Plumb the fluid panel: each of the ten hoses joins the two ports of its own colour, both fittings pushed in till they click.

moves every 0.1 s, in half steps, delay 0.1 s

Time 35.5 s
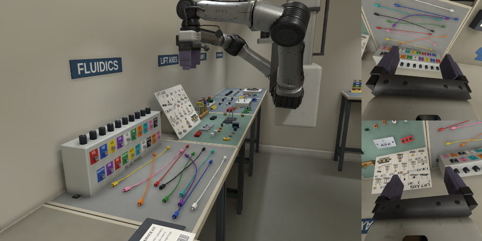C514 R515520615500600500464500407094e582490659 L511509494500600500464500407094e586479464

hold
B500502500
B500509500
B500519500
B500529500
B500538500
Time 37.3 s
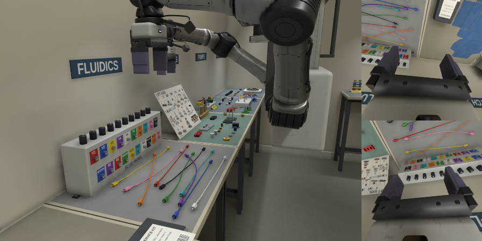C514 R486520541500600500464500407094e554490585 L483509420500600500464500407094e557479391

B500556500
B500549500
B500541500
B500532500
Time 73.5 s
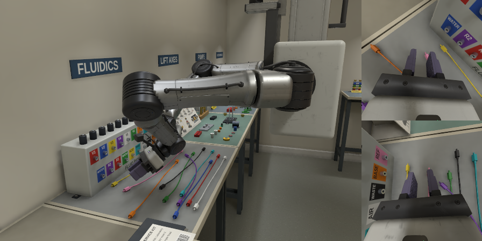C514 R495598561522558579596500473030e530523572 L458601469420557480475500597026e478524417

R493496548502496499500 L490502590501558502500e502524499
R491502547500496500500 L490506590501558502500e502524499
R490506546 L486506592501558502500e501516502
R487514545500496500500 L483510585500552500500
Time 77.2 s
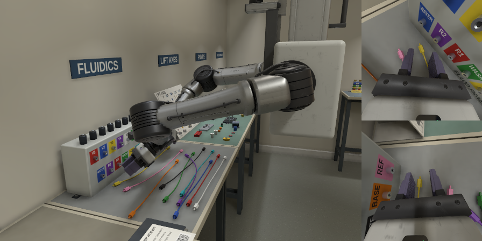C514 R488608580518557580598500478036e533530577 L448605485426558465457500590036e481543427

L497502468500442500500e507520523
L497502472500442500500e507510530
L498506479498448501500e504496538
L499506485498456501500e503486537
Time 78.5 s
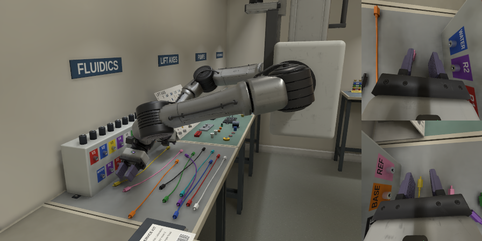C514 R487610581518557580598500478036e533530576 L448609477460557429413500549036e483545439

R488532506e504542495
R493528504e504530495
R496520502501498502500e498514492
R499512498e500506496
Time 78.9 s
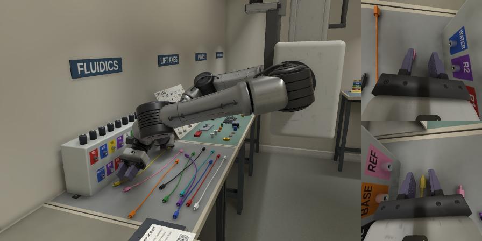C514 R485615582518557580598500478032e533537575 L448609477460557429413500549036e483545439

hold
hold
R500504500498500501468
hold
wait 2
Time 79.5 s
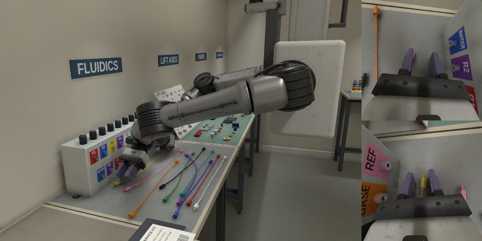C514 R485616582517557580598500479032e533538574 L448609477460558429413500549036e483545439

hold
hold
hold
hold
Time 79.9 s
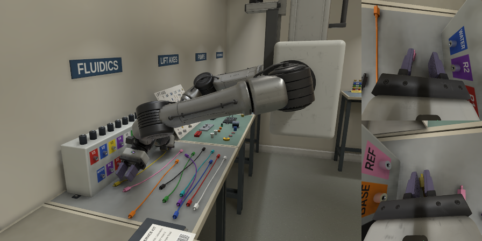C514 R485616582517558580598500479013e533538574 L448609477460558429413500549036e483545439

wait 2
R515486503500506500500
R533472508500512500500 L501500502
R556464517500522500500 L503500510500502500500
R571468520500528500500 L507500523500508500500e501488520
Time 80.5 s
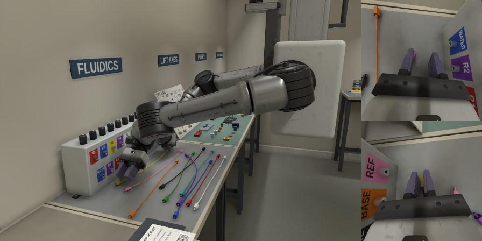C514 R489613583521558579596500474013e534536577 L448609477460557429413500549036e483545439

R575476520502530499500 L513500547500520500500e503478537
R573486519502528499500 L518498571500528500500e508484552
R573490519500528500500 L522498583500532500500e513492552
R574492518500528500500 L523498580500532500500e514496549
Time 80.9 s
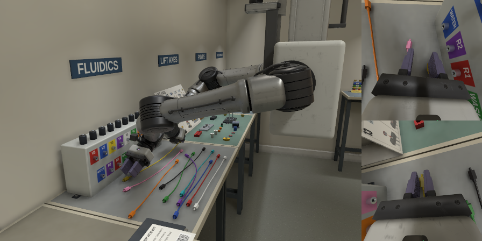C514 R504608587537557573589501455013e540532587 L450609488450557435421500562036e484543446

R569496516500526500500 L519500569500528500500e514496540
R558500513499524498500 L516500557500524500500
R543500509499518498500 L511500539500518500500
R530500507500512500500 L506500526500512500500
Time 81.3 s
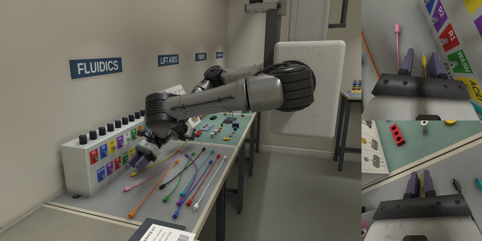C514 R517607590549557565580500440013e548531596 L454608501438557446434500575036e487542454

R515500503500506500500 L504500512
hold
hold
hold
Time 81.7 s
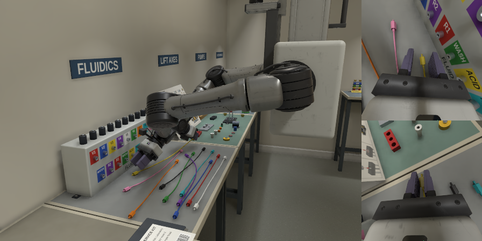C514 R520607591552557563577500437013e550531598 L455608504436557448437500578036e488542456

L500500500
L498502501500500500490
L493510499500496500500
L487520500500494500500
L485528501500494500500
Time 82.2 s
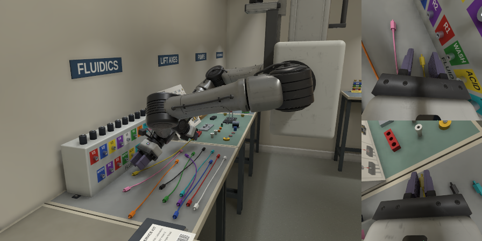C514 R520607591552557564578500437013e550531598 L454609504437557448436500577032e488542457

L488530504
L493528504
L496520502
L500512500
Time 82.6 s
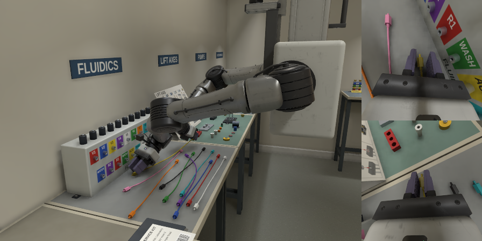C514 R520607591552557564578500437013e550531598 L452615504438557446434500575026e490547459

hold
L500502500
R502500499 L500502500500500500474
hold
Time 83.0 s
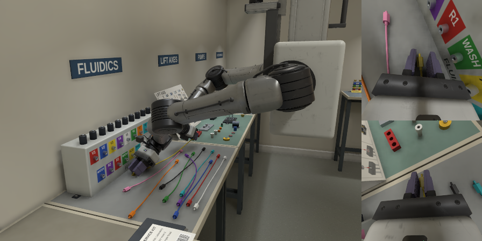C514 R520607591552557564578500437013e550531598 L452616504438557446434500575026e491548460

hold
hold
hold
hold
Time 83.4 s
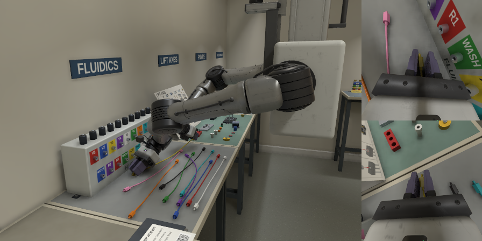C514 R520607591552557564578500437013e550531598 L452616504438557446434500575015e491548460

hold
hold
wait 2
R498474501500494500500 L509474495502504499500
R494448501498484501500e505456509 L516444492502510499500
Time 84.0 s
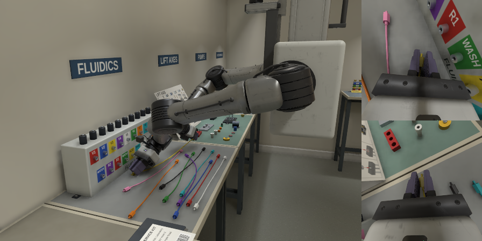C514 R520607591552557564578500437013e550531598 L452616504438557446434500575013e491548460

R483440497496468502500 L512426492502522499500
R473450496496454502500 L504428494501530497500
R468466485496446502500 L500440491501536497500
R460476471496442502500 L495448487499536498500
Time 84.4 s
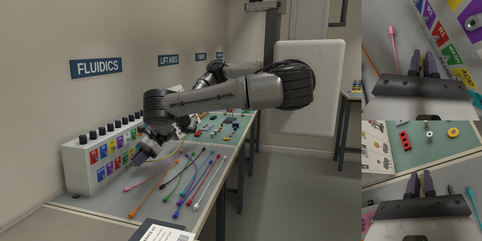C514 R517597590537559572589500454013e551522600 L454604503432558456445500584013e485537452

R451486453498442501500 L493456481500534500500e480446452
R445492441500442500500 L491458478500532500500
R441496429500444500500e460482457 L492462475500532500500
R438500422500444500500e457484450 L492464475500532500500
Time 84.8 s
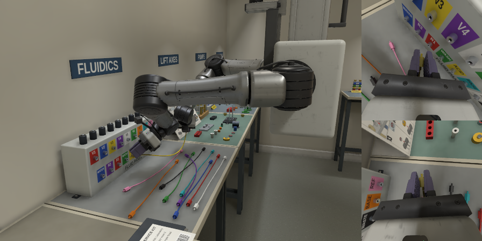C514 R508593582505560580600500493013e547517596 L453594500423559474468500595013e480526441

R435502416500442500500 L493466477500530500500
R433502413503442501500 L493468477500530500500
R431504409501442502500 L494472480500530500500
R429506406501444502500e470514459 L495474482501532502500
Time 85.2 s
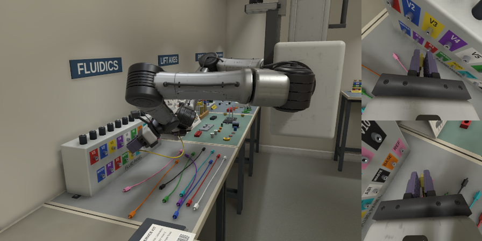C514 R495593565473560576594500534013e539515586 L451587495420559492489500599013e479518429

R427506405501444502500e474520462 L495476485501532502500
R423508402501442502500e478528466 L494478488501532502500
R419512402501442502500e479534468 L494482492498530501500
R420514404501444502500 L491484496500530500500
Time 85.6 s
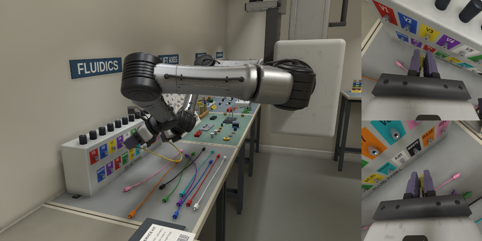C514 R480595545445559559573500568013e533518577 L450582491419558510512500599013e479512418

R420518417501450502500 L487492500500526500500e503502458
R423522432501458502500 L479500504501522502500e502518461
R433526456499470503500 L475510508501516502500e501522475
R444528475498480501500e492536479 L471518510500512500500
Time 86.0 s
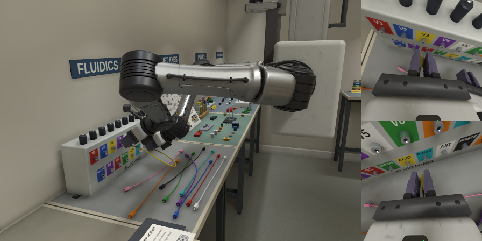C514 R463598528427557537545499589013e528523568 L448580491422558525530500595013e479512409

R459524494498490501500e499538494 L472520512
R471520504500496500500e506534504 L478518509500502500500
R486510507500498500500 L488510504
hold
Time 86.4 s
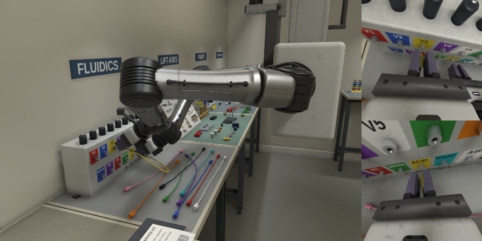C514 R454603524424557530536500593013e528530566 L442583493423557529536500593013e479515410

L500502500
L500498500
hold
hold
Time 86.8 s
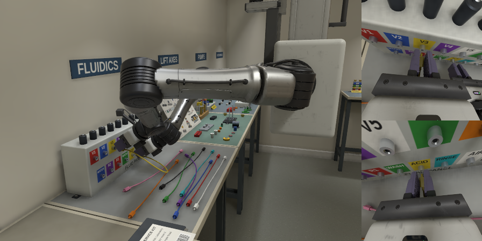C514 R454604525423557529535500593013e528531566 L442584493423557529536500593013e479515410

hold
R495502503 L495502503
R487502505 L489502505
R481500507 L488502506
